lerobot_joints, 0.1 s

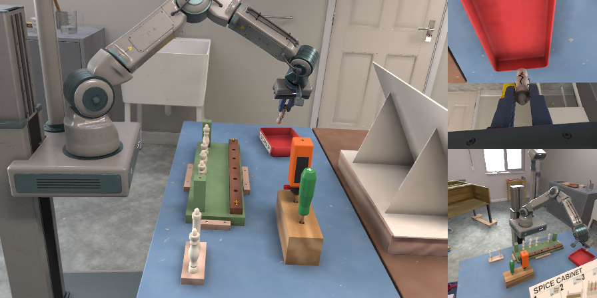R joints -27 47 -36 81 64 76 59, 647 182 143, -3 58 -82, -100 -5 0, 17. Torso joints 479. Base. Camera 310 -1101 563, 10 91 -41, 99 -9 5
{"j1.pos": -27.1, "j2.pos": 47.1, "j3.pos": -36.1, "j4.pos": 81.4, "j5.pos": 64.2, "j6.pos": 75.9, "j7.pos": 59.1, "grip.pos": 16, "t1.pos": 479.3, "forward.pos": 0.0, "left.pos": 0.0, "turn_left.pos": 0.0}

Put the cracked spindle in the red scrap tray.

{"j1.pos": -26.8, "j2.pos": 47.8, "j3.pos": -35.7, "j4.pos": 81.4, "j5.pos": 64.6, "j6.pos": 75.4, "j7.pos": 58.5, "grip.pos": 14, "t1.pos": 479.2, "forward.pos": -0.2, "left.pos": 0.0, "turn_left.pos": 0.0}
